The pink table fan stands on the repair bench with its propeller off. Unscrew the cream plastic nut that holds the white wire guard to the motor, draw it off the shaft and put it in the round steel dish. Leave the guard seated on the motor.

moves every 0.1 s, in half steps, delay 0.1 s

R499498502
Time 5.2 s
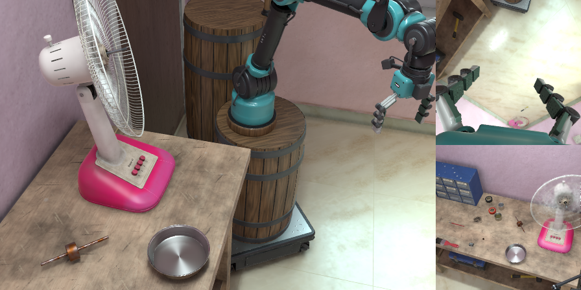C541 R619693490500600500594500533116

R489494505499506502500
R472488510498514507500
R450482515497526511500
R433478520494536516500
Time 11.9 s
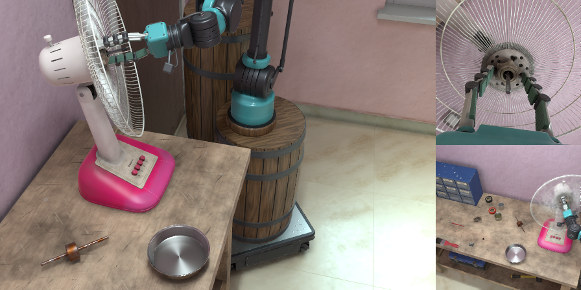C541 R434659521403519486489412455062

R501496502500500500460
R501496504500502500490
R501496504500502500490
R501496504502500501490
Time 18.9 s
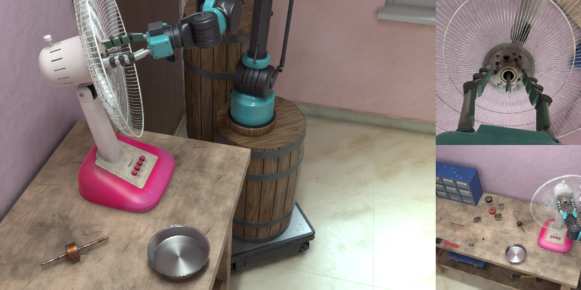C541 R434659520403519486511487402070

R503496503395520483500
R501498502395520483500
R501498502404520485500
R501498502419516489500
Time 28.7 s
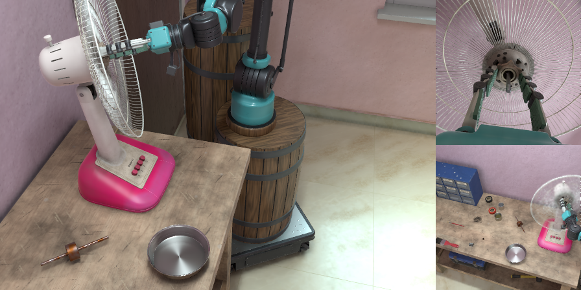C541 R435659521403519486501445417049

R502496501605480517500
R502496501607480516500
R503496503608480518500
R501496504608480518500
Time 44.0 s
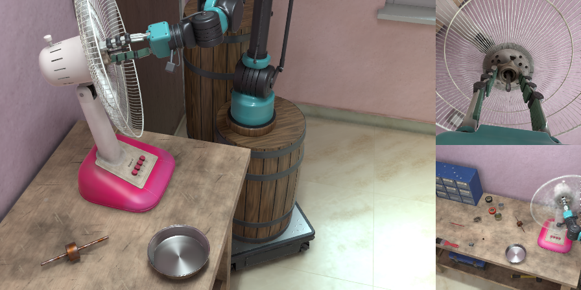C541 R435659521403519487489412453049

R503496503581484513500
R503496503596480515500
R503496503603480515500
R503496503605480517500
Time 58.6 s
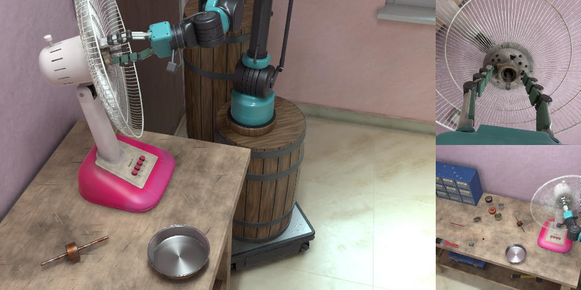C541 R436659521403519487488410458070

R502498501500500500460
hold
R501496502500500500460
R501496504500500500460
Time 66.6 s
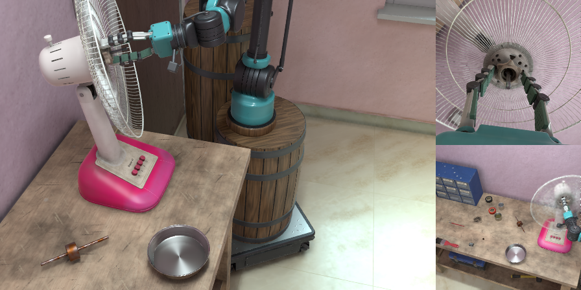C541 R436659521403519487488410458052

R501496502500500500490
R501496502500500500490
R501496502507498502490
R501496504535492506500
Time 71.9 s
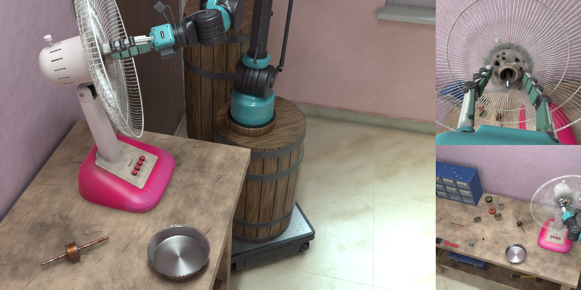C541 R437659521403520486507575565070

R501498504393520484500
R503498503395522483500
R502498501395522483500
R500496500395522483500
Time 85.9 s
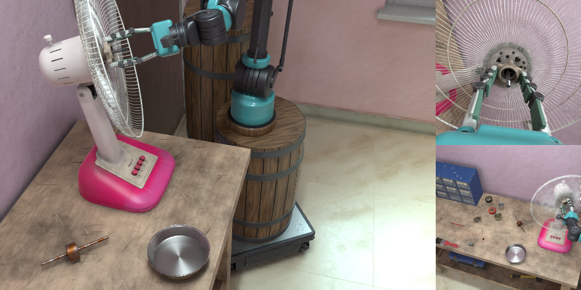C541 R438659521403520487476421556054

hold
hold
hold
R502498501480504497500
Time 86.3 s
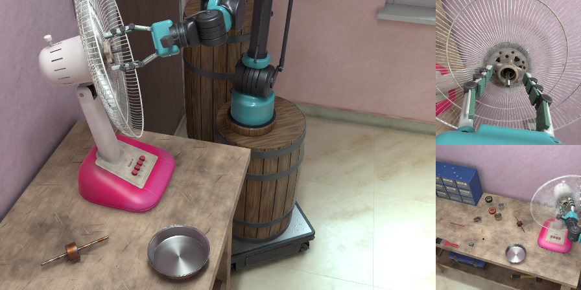C541 R438659521403519487477421556070

R502498501447510491500
R502498501419516487500
R501496502404520485500
R501496502397520485500
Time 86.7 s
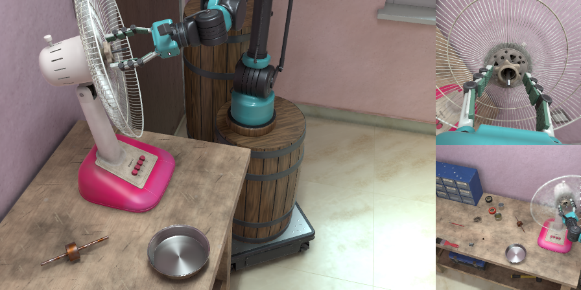C541 R438659521403520487479455587070

R501496502393522484500
R501498502393522484500
R501498502393522484500
R503496503393522484500
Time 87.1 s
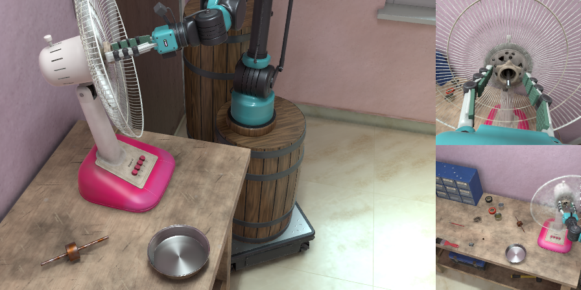C541 R438659521403520486494534594070

R502496501395522483500
R501498502395520485500
R501498502394522486500
R501498504393522484500
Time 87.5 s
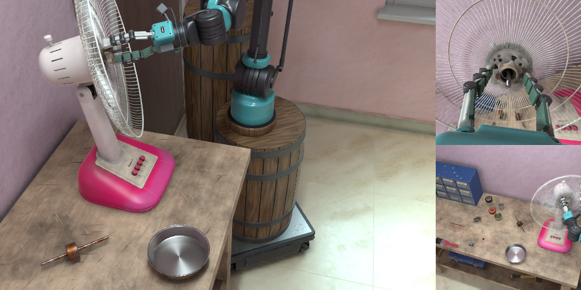C541 R438659521403520486513591539070

R501498502395520483500
R501496502395520483500
R502496501393522484500
R502498501393522484500
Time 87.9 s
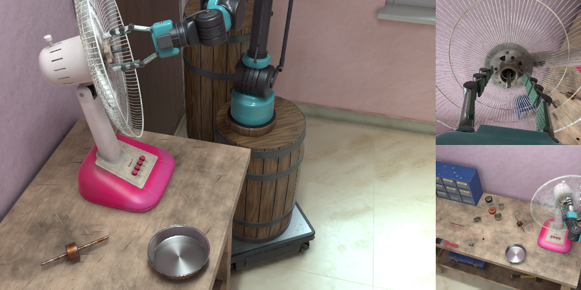C541 R438658521403519486524583450070

R501498502393520484500
R501498504395520483500
R503496503395522483500
R502496501393522484500
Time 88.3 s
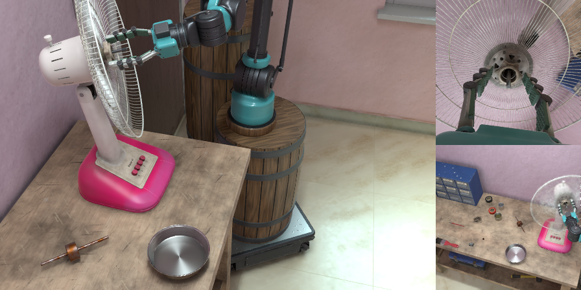C541 R438659521403519486517518403070

R501498502393520484500
R501498502393520484500
R501496502395522483500
R501496502399520484500
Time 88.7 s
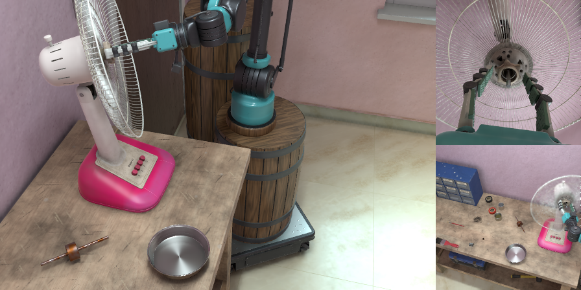C541 R438659521403519487502448414070

R501498502408518486500
R503498503435512490500
R502498501470506496500
hold
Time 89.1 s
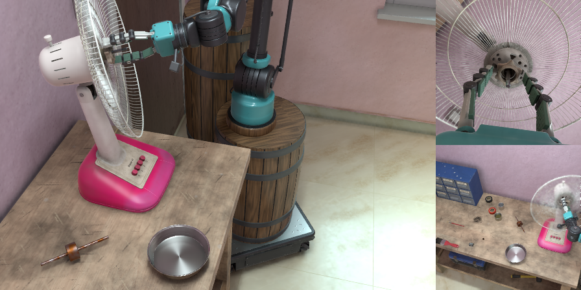C541 R438659521403519487488410457070

hold
hold
R501496504500500500460
R501496504500500500460
R501498502500500500460
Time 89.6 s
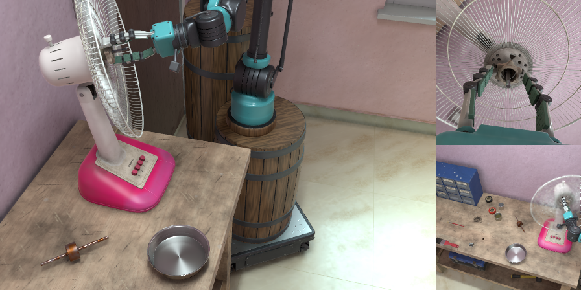C541 R438659521403519487488410458070

R502498501
hold
R501496502500500500460
R501496502500500500460
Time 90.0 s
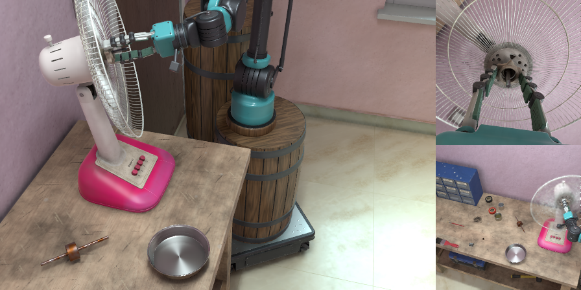C541 R438659521403519487488410458050

R501496502500500500490
R501496502515496502490
R501496504540492507490
R501496504566486512500
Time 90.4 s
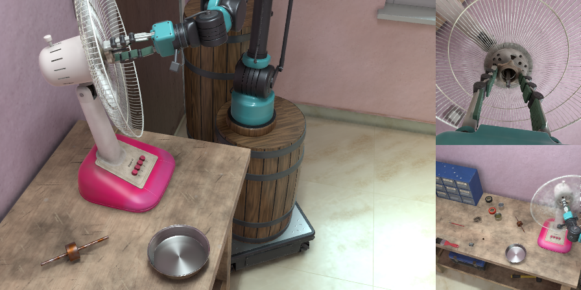C541 R438659521403519487491417445049

R503496503590482515500
R502496501603480515500
R502496501605480517500
R502496501605480517500
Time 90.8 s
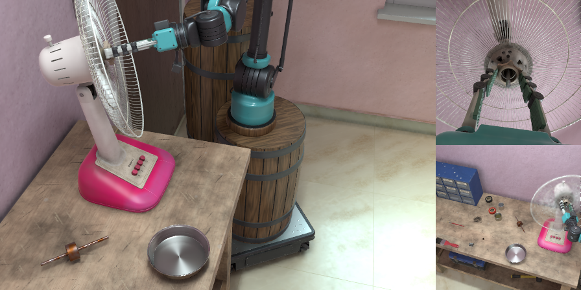C541 R438659521403519486507465406049

R502496501607480516500
R502496501607480516500
R503496503607480516500
R503496503607480516500
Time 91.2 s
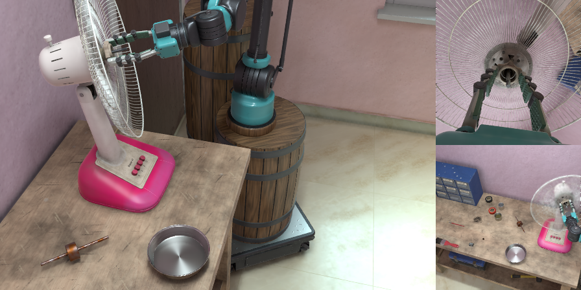C541 R438659521403519485523553419049

R503496503605480517500
R503496503605480517500
R502496501607480516500
R502496501608480518500
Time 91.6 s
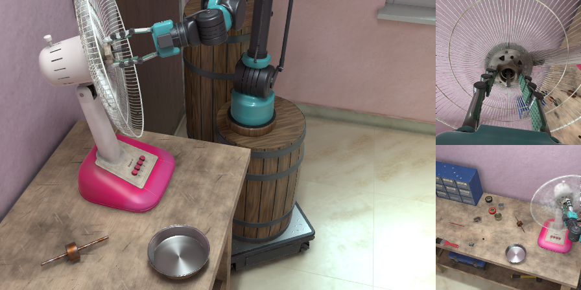C541 R438659521403520485523594476049

R503496503606480519500
R503496503605480517500
R503496503606480519500
R503496503608480518500
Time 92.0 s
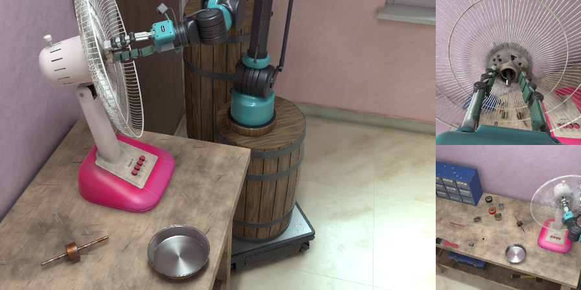C541 R438659521403520486507577563049

R503496503608480518500
R503496503605480517500
R505496503605480517500
R506496505597482517500
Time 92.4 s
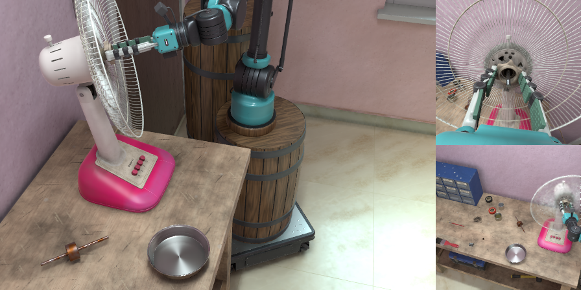C541 R438659521403520486490517598049

R507494504579486514500
R505496503552490507500
R502498501524494503500
hold
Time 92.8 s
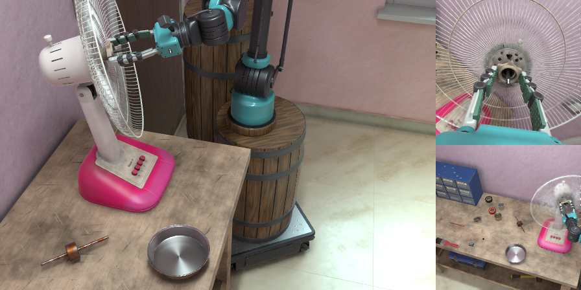C541 R439658521403520487480465592049

hold
R516494504
R531490507
R542488508
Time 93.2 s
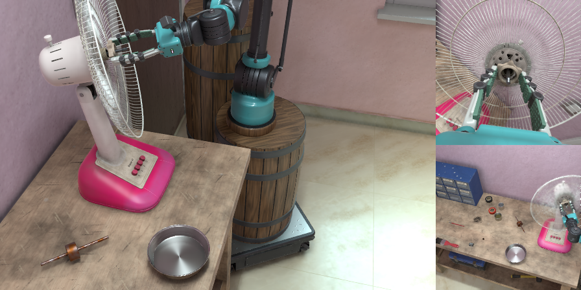C541 R441658521403520487480465592049

R547488509
R555488509
R560490505499500498500
R566498489502500491500
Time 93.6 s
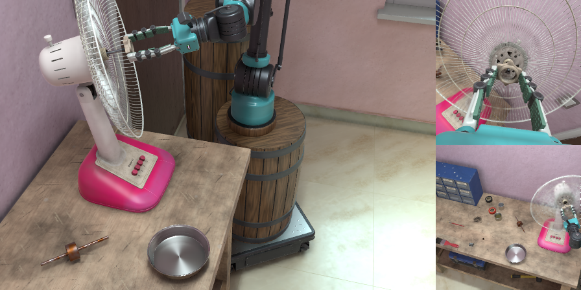C541 R452656523403520486480465592049

R568508467503500482500
R562520442505502474500
R555532425505502469500
R546542415505500467500
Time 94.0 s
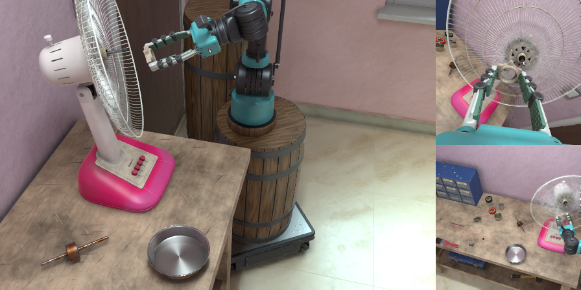C541 R466659513407534488476466591049

R537546414504498465500
R533548413504498465500
R529550414505500467500
R525552415505500467500
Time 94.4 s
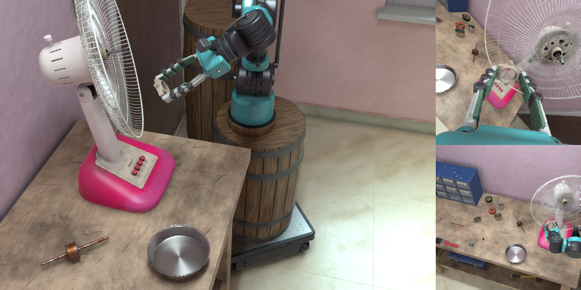C541 R474672492420559490467471590049

R521554417503500468500
R518558420503500468500
R518560420505498467500
R515562423505498467500
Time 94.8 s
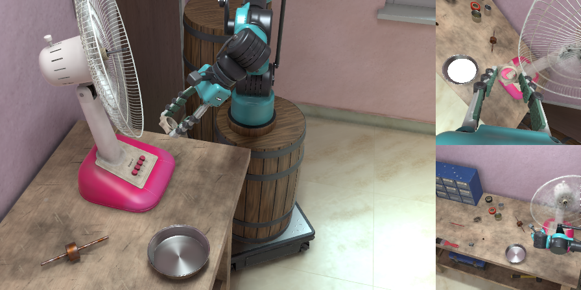C541 R478683475434575492462476589049

R513564423503500468500
R511566426503500468500
R510568428503500468500
R507572433505500467500
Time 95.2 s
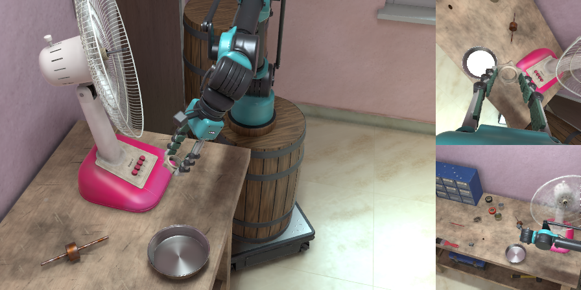C541 R480698458454589495457483588049

R506576436505500467500
R503578441502500466500
R503582447503500468500
R500584456503500468500
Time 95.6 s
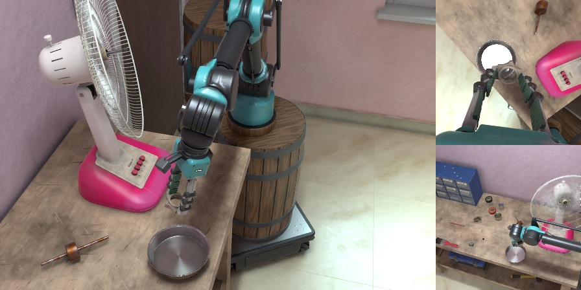C541 R480716444478597498454492588049

R497582463504500470500
R495576475503500476500
R495568485503500482500
R494552493
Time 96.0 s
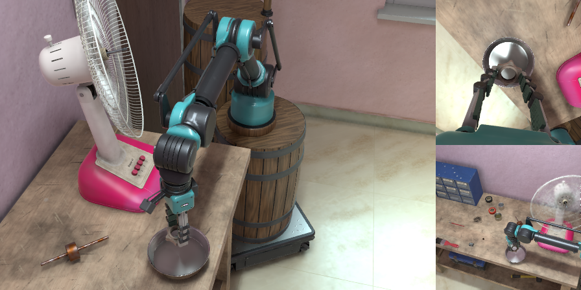C541 R479737436499600501453499588049

R496536499
R500516500
R501502502
hold
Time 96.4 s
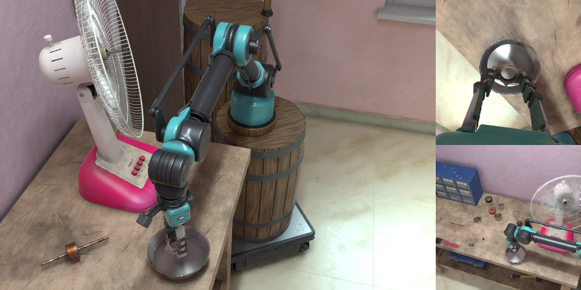C541 R479742435500600501453499588049

hold
hold
hold
R501494504
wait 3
R505508509
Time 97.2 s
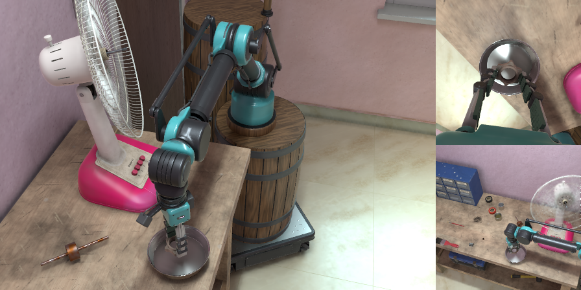C541 R479742435500600501453499588049

R507522517
R506532515
R505538509
R503536503499500498500
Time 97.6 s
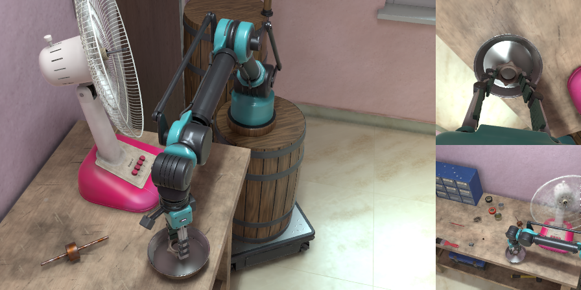C541 R480748437500600500453500588049

R501528502
R501518502
R501512504
R501504504
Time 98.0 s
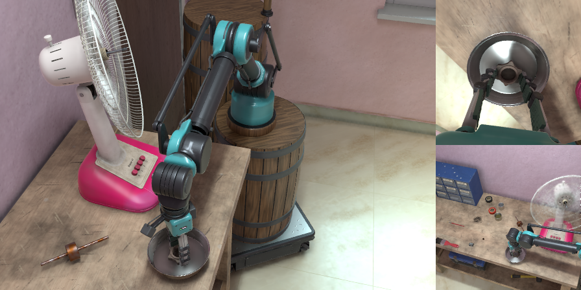C541 R480755438501600500453500588049

hold
hold
R501498502498500501525
hold
hold
